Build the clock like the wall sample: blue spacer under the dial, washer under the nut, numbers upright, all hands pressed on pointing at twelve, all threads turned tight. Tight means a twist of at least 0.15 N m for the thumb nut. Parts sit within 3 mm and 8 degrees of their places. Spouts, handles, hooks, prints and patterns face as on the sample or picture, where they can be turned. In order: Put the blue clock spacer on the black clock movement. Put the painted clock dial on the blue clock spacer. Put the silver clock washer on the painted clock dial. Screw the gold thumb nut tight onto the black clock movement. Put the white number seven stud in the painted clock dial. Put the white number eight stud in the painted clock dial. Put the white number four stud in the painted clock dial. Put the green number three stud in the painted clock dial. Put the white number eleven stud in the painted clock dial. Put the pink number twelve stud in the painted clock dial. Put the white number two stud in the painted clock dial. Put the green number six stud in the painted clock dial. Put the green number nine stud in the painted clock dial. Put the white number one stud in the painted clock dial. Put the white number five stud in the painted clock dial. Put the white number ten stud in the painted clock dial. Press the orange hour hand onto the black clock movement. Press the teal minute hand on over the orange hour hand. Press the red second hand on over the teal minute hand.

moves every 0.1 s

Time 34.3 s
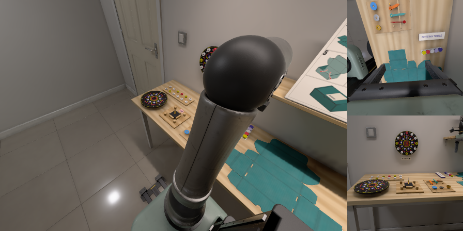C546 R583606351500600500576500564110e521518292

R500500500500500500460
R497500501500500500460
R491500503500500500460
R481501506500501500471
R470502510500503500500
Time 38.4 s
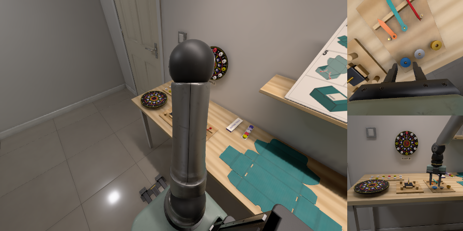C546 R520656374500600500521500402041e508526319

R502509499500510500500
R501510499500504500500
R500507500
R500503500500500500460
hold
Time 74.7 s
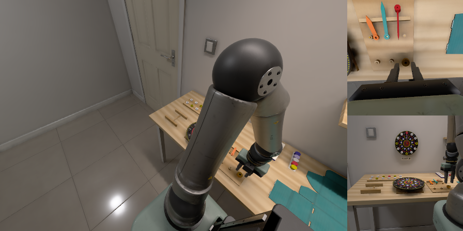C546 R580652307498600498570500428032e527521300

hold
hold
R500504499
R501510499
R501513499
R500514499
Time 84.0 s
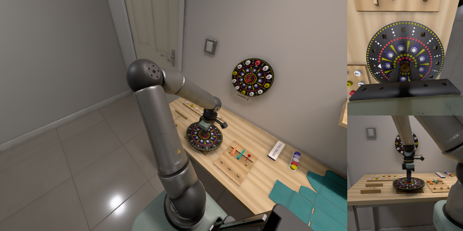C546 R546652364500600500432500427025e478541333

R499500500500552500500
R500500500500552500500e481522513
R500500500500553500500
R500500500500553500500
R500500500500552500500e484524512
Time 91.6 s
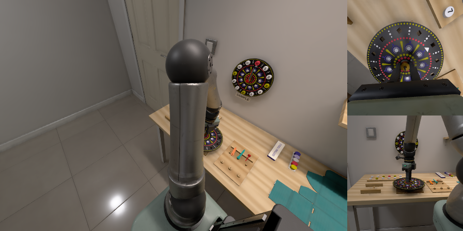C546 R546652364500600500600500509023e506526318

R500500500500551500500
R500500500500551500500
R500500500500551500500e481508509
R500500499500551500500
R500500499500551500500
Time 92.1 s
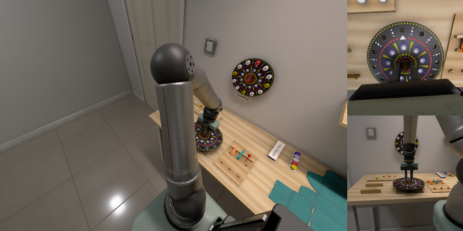C546 R546652364500600500562500422023e497529322

R500500500500551500500
R500500500499551500500
R500500500500551500500
R500501500500551500500e476515513
R500500499500551500500
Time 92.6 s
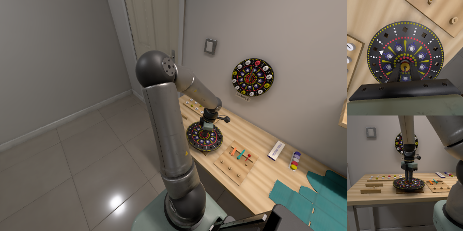C546 R546652364500600500469500405023e486535329

R500500500500551500500
R500500500500551500500
R500500500499551500500
R500500500500551500500
R500501500500551500500e479523513
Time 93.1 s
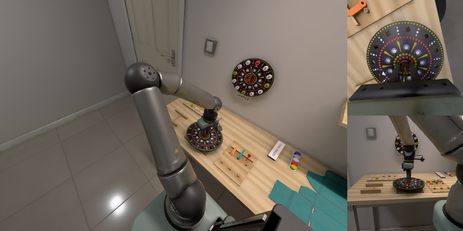C546 R546652364500600500404500473023e475545335

R500501500500551500500
R500500500500551500500
R500500500500551500500
R500501500499551500500
R500501500499545500500e487522510
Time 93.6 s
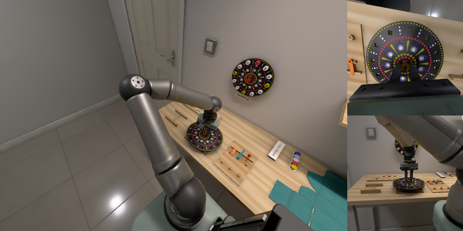C546 R546652364500600500424500565023e466557342

R500500500500534500500
R500500500500521500500
R501500500500509500500
hold
hold
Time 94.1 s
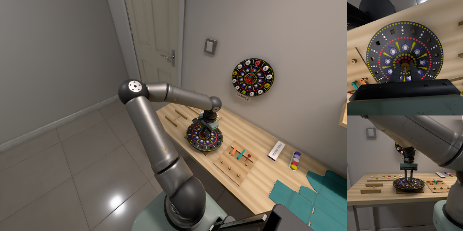C546 R546652364500600500451500587023e463562344

R500500500500500500510
hold
hold
hold
R500500500500498500500
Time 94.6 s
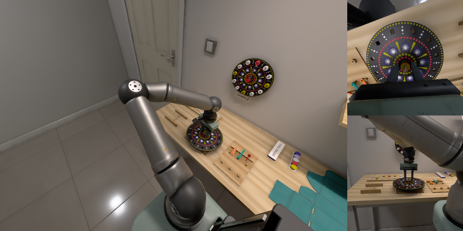C546 R546652364500600500451500587033e463562344

R500500500500489500500
R500500500500478500500
R500500500500465500500e507487495
R500500500500454500500
R500500500500450500500
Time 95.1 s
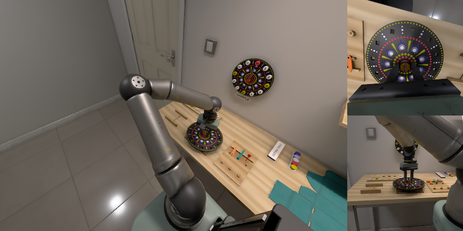C546 R546652364500600500410500543033e467556341

R500500499500449500500
R500500500500449500500e515480489
R500500500500449500500
R500500500500449500500
R500500500500449500500
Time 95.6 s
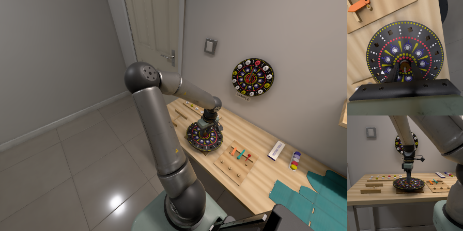C546 R546652364500600500410500457033e476544335

R500500500500449500500e519482489
R500500500500449500500
R500500500500449500500
R500499500500449500500
R500499500500449500500
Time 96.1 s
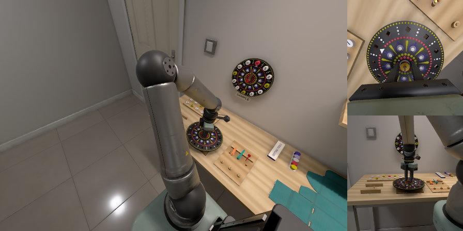C546 R546652364500600500495500400033e488534328

R500500500500449500500
R500500500499449500500e518491492
R500500500499449500500
R500500500500449500500
R500500500500449500500
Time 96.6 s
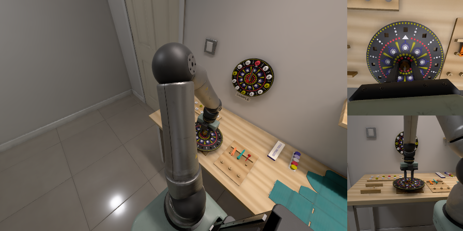C546 R546652364500600500581500441033e499528322

R499500500500450500500
R500500500500450500500
R501500499500449500500e512497495
R500500500500449500500
R499500500499449500500
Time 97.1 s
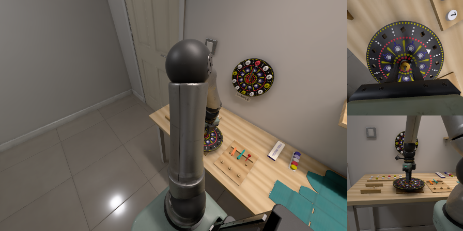C546 R546652364500600500594500534033e507526318

R500500500500449500500
R500500500500449500500
R500500500500449500500
R500500501500449500500
R501500500500449500500
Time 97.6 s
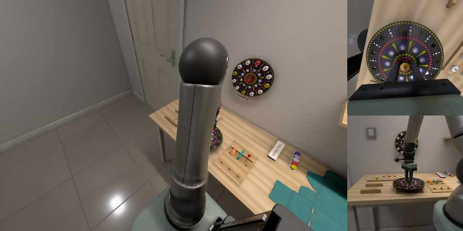C546 R546652364500600500523500597033e514524315

R500500500500449500500
R500500500500451500500
R500500500500461500500
R500500500500472500500
R500500500500485500500
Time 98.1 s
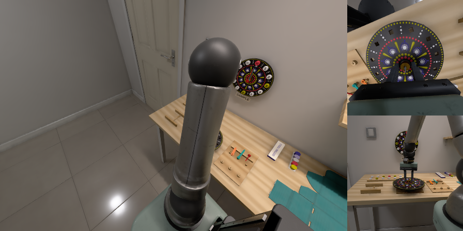C546 R546652364500600500452500588033e518524313

hold
hold
R499500500500500500467
hold
hold
hold
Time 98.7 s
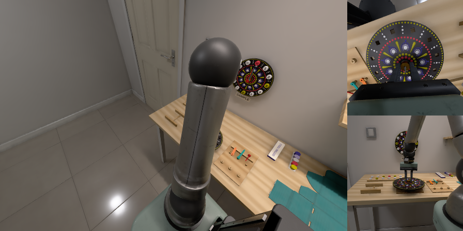C546 R546652364500600500451500587023e518524313

R500500500500502500500
R500500500500511500500
R500500500500522500500
R500500500500535500500
R500500500500546500500e488501505
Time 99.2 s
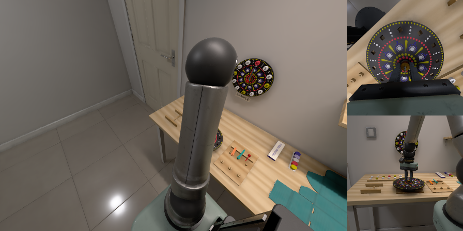C546 R546652364500600500491500600023e517524313

R500500500500551500500
R500500500500551500500
R500500500500551500500
R500500500500551500500
R500500500500551500500
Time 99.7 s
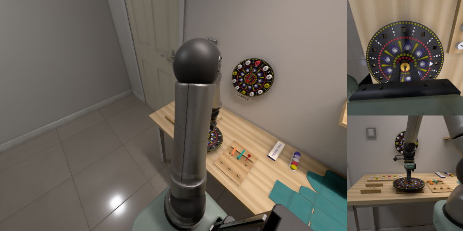C546 R546652364500600500578500563023e511525316

R500500500500551500500
R500500500500551500500
R500500500500551500500e484504507
R500500500500551500500
R500500500500551500500
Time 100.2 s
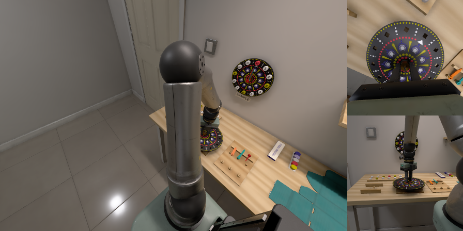C546 R546652364500600500595500470023e503527320

R500500500500551500500
R500500500500551499500
R500500500500551500500e480508509
R500500499500551500500
R500500500500551499500
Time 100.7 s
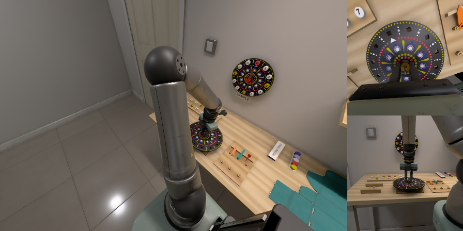C546 R546652364500600500537500407023e493531325

R500500500500551500500
R500500500500551500500
R500500499500551500500e476516513
R500500499500551500500
R500500500499551500500
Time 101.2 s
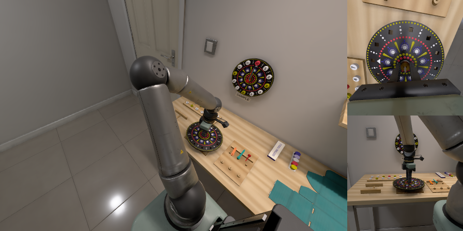C546 R546653364500600500443500418023e482539331

R500500500500551500500
R500500500500551500500
R500500499500551500500
R500500499499551500500e480524513
R500500499499551500500
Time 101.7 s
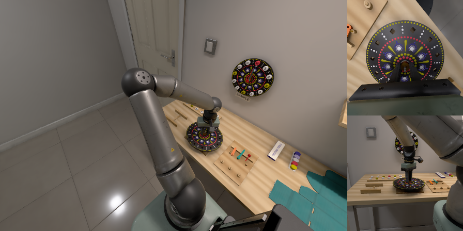C546 R546653364500600500401500512023e471550338

R500500500500551500500
R500500500500551500500
R500500500500549500500
R500500500500539500500e489519508
R500500500500528500500
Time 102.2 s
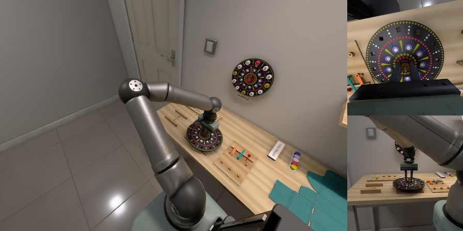C546 R546653364500600500444500583023e464561343

R500500500499515500500
R500500500500505500500
hold
hold
R500500499500500500510
hold
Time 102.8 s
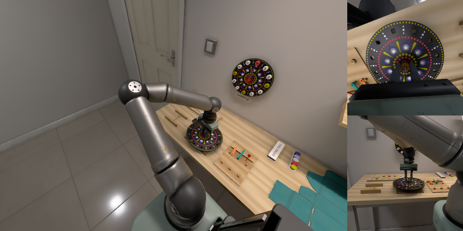C546 R546653364500600500452500588029e463563344

hold
hold
R500500500500494500500
R500500500500484500500
R500500500500471500500
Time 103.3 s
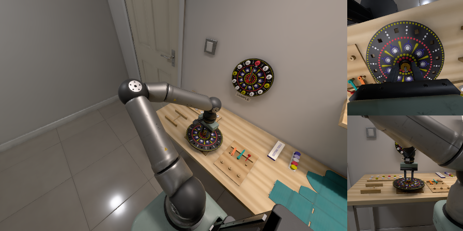C546 R546653363500600500442500581033e464561343

R500500501500459500500
R500500500500451500500e512481492
R500500500500449500500
R500500500500449500500
R500499500500449500500
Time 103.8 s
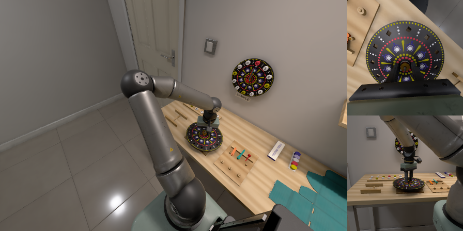C546 R546653364500600500400500505033e471550338

R500499500500449500500
R500500500500449500500e517482489
R501500500500449500500
R500500500500449500500
R500500500500449500500
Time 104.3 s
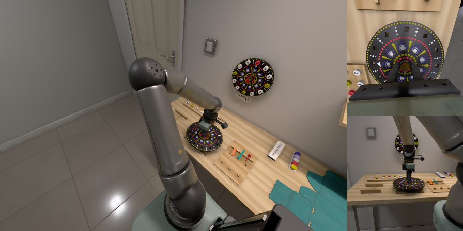C546 R546653364500600500441500420033e481539332

R500500500500449500500
R500500500500449500500
R500500500500449500500
R500500500500449500500e517490491
R500499500500450500500
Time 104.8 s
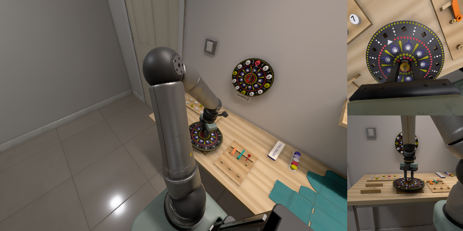C546 R546653364500600500535500406033e493531325

R500500500500450500500
R501500500500449500500
R500500500500449500500
R500500500500449500500
R500500500500449500500
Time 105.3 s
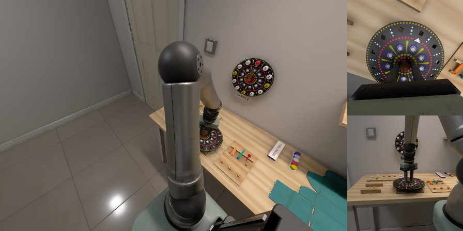C546 R546653364500600500597500476033e503527320

R500500500500449500500
R500500500500449500500
R500500500500450500500
R500500500500449500500
R500500500500449500500e508498496
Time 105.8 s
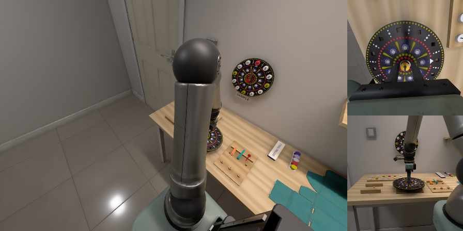C546 R546653364500600500573500568033e511525316

R500500500500449500500
R499500500500449500500
R500500500500449500500
R500500500500449500500
R500500500500455500500
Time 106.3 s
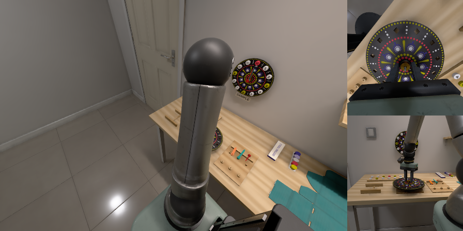C546 R546653364500600500484500599033e516524314

R500500500500466500500
R500500500500479500500
hold
R500500500500499500500
R500500500500500500500
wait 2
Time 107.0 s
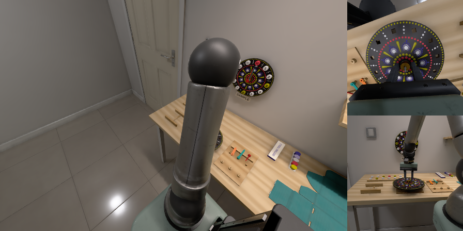C546 R546653364500600500451500587033e518524313

R500500500500500500494
hold
R500500500500500500494
hold
R500500500500500500494
hold
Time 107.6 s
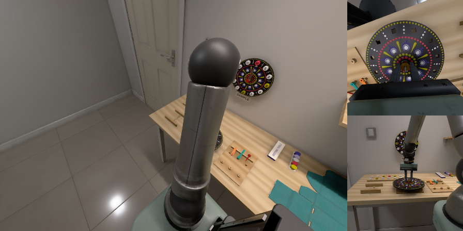C546 R546653364500600500451500587023e518524313

R500500500500506500494
R500500500500516500500
R500500500500529500500
R500500500500541500500
R500500500500548500500
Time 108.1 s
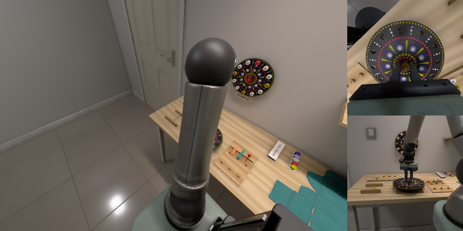C546 R546653364500600500491500600023e516524314

R500500500500551500500
R500500500500551500500e487501505
R500500500500551500500
R500500500500551500500
R500500500500551500500
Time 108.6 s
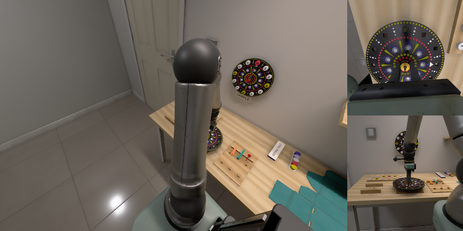C546 R546653364500600500578500563023e510525317

R500500500500551500500
R500500500500551500500
R500500500500551499500e483504507
R500500500500551499500
R500500500500551500500
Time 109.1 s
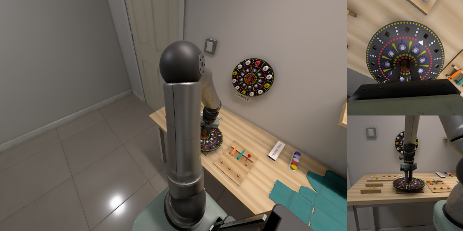C546 R546653364500600500595500470023e502527320

R500500500500551500500
R500500500500550500500e480508510
R500500499500551500500
R500500499500551500500
R500500500500551500500
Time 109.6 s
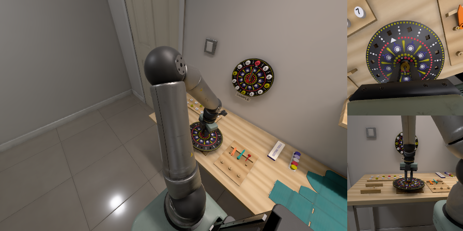C546 R546653364500600501528501404023e492532325

R500500500499550500500
R500500500499551500500
R500500499500551500500e476517513
R500500499500551499500
R500500500499551499500
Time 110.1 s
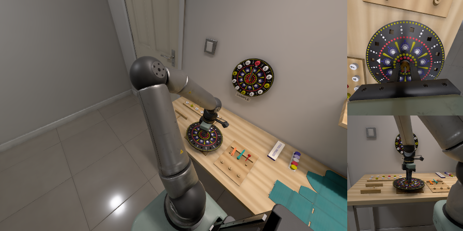C546 R546653364500600500436500423023e480540332

R500500500500551500500
R500500500500544500500
R500500499500534500500
R500500499500525500500
R500500499500520500500
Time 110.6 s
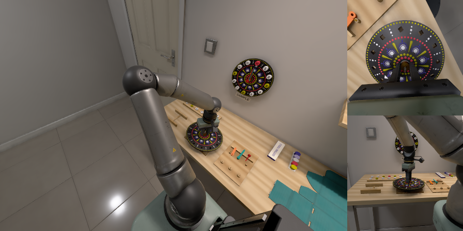C546 R546653364500600500401500488023e473548337

R500500500500517500500e492510505
R500500500500516500500
R500500500499517500500
R500500500500517500500
R500500500500517500500
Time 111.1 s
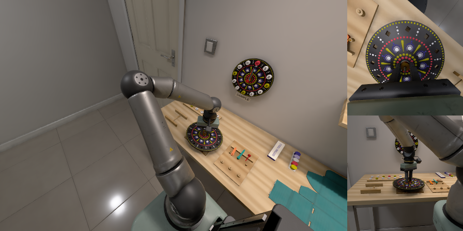C546 R546653364500600500402500521023e469552339

R500500499500517500500
R500500499500517500500
R500500499500517500500
R500500500500516500500
R500500500500516500500
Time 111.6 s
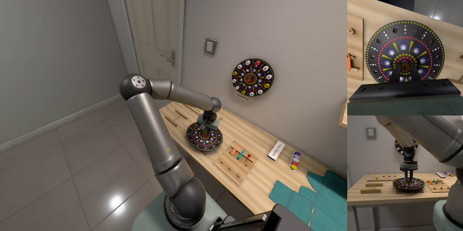C546 R546653364500600500414500551023e467556341

R500500500500517500500e494510504
R500500499500517500500
R500500500500517500500
R500500500500517500500
R500500500500513500500
